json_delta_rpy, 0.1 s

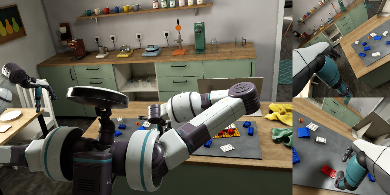R 555 -134 83, 2 0 -100, 98 -21 2, 20, tips 24 30 133, 26 86 135, 9 54 93. L 362 460 394, 0 0 -100, -100 1 0, 119, tips 21 14 152, 30 -130 154, 6 -130 154. Base. Camera -707 -503 962, 85 31 -42, 28 -95 -13

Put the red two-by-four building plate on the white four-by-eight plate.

{"right": {"position": {"x": -2.5, "y": 4.4, "z": -7.5}, "rotation": {"roll": -0.1, "pitch": 0.2, "yaw": -0.2}, "grip": 0.16}}
